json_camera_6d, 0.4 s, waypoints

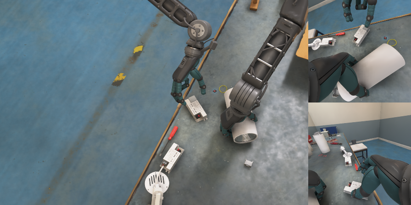R 131 -22 1466, 35 85 40, -88 44 -16, 63, tips 15 8 125, 24 86 126, 6 86 125, -10 40 66. L 296 71 1444, 60 36 71, 80 -34 -49, 72, tips 16 -3 125, 21 -91 126, 4 -91 126, -13 -91 122. Base. Camera 1352, -8 -49 -87
{"right": {"position": [0.131, -0.022, 1.466], "rotation": [0.314, 0.292, -0.903, -0.883, 0.439, -0.165], "gripper": 0.063, "thumb": [0.015, 0.008, 0.125], "index": [0.024, 0.086, 0.126], "middle": [0.006, 0.086, 0.125], "ring": [-0.010, 0.040, 0.066]}, "left": {"position": [0.296, 0.071, 1.444], "rotation": [-0.067, -0.866, 0.495, 0.799, -0.345, -0.493], "gripper": 0.072, "thumb": [0.016, -0.003, 0.125], "index": [0.021, -0.091, 0.126], "middle": [0.004, -0.091, 0.126], "ring": [-0.013, -0.091, 0.122]}, "base": [0.000, 0.000, 0.000]}

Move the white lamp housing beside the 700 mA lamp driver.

{"right": {"position": [0.133, -0.012, 1.490], "rotation": [0.314, 0.291, -0.904, -0.883, 0.439, -0.165], "gripper": 0.057, "thumb": [0.015, 0.011, 0.125], "index": [0.024, 0.083, 0.126], "middle": [0.006, 0.084, 0.125], "ring": [-0.010, 0.040, 0.067]}, "left": {"position": [0.295, 0.071, 1.443], "rotation": [-0.073, -0.869, 0.489, 0.796, -0.346, -0.496], "gripper": 0.085, "thumb": [0.016, 0.007, 0.124], "index": [0.021, -0.100, 0.125], "middle": [0.004, -0.101, 0.125], "ring": [-0.013, -0.100, 0.122]}, "base": [0.000, 0.000, 0.000]}
